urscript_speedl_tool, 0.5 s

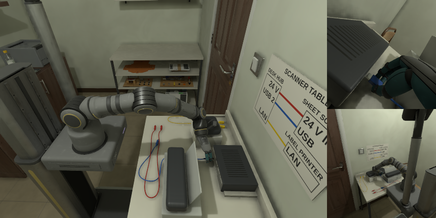R 198 681 525, 17 98 -12, -1 -12 -99, 12, tips 12 27 105, 19 52 105, 5 51 104. Base. Camera 1494, -1 59 81, 100 2 0

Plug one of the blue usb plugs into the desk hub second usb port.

speedl(in_tool([0.014, 0.000, 0.002, -0.01, 0.00, 0.03]), a=5)
rq_move(255)
set_thumb([0.000, 0.000, 0.000])
set_index([0.000, 0.000, 0.000])
set_middle([0.000, 0.000, 0.000])
set_base([0.000, 0.000, 0.000])
